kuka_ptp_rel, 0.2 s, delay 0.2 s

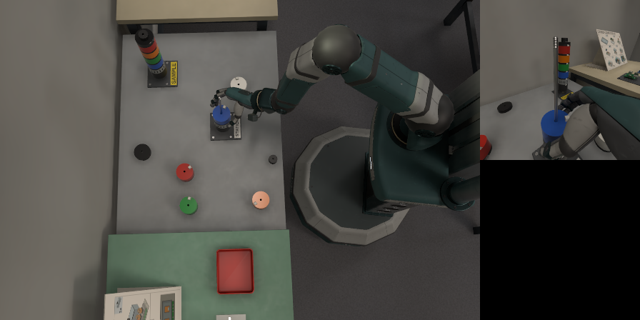R joints 8 48 126 -46 54, 591 -41 135, 48 42 -77, 66 -75 0, 68, tips 15 5 124, 21 89 126, 4 88 126. Torso joints 709. Base. Camera 482 402 1478, 3 -22 -98, -99 -11 0

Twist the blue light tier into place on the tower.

PTP_REL {A1 0.46, A2 -0.20, A3 0.92, A4 -0.76, A5 -0.05}
GRIP(68.1)
SET_index({index_x 0.0, index_y -1.4, index_z 0.0})
